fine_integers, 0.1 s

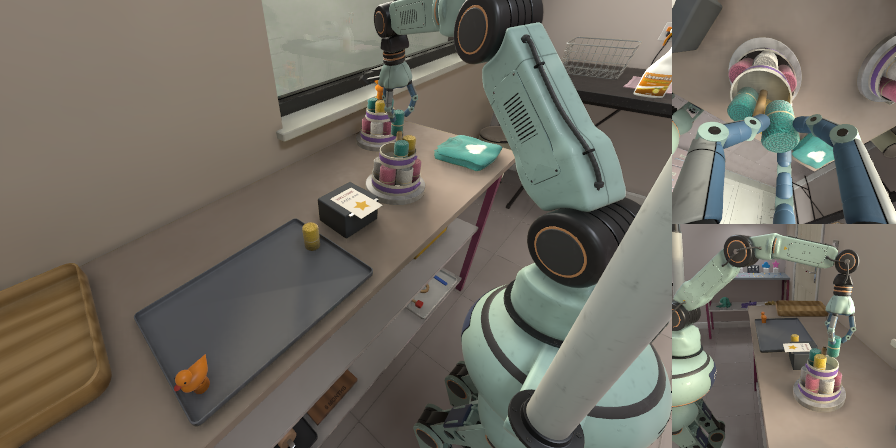R 552 -281 248, -5 -13 -99, 24 -96 12, 34, tips 0 -27 146, 18 10 146, -24 14 146. Base. Camera 9 504 595, 56 -52 -64, -71 -71 -5
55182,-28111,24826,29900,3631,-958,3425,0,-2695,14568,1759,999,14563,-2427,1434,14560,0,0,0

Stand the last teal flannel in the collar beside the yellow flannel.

55182,-28111,23626,29901,3629,-955,1974,100,-2090,14367,620,485,14069,-1515,1005,14266,1,-1,0
